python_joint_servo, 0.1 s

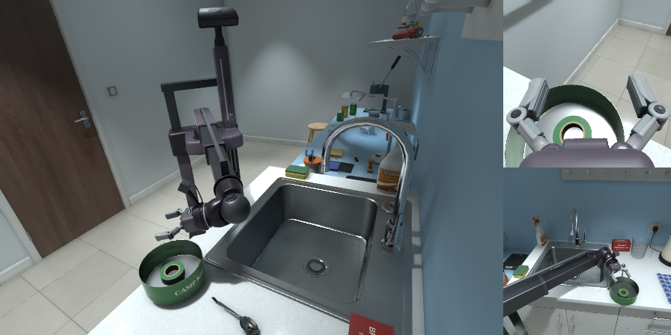R joints 1 261 257 -79 -104 -88, 1000 -197 145, -25 -95 -19, -97 25 1, 70. Torso joints 591. Camera 1548 -78 525, -88 20 -43, 26 96 -8
arm.servo_j([0.012, 0.261, 0.257, -1.378, -1.810, -1.533])
arm.gripper.move(0.070)
torso.move(0.591)

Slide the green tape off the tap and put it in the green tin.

finish()
